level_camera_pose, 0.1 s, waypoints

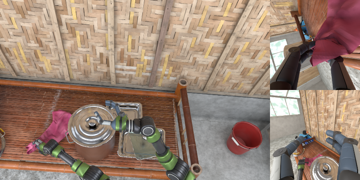R -84 1009 628, -78 -4 62, 62 0 78, 60, tips 0 -39 145, 12 38 147, -12 38 146. L -590 1653 714, -76 40 50, 19 89 -42, 0, tips 0 7 145, 12 -5 147, -12 -4 147. Camera 1783, 6 80 60, 100 -7 0
R479752407422496562562500578060t500500500i500500500m500500500 L353913429424540550519589458000t500500500i500500500m500500500

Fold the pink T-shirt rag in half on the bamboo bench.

R479752407422496562563499578060 L355898439423533555514592464000t500470481i500525486m500523487
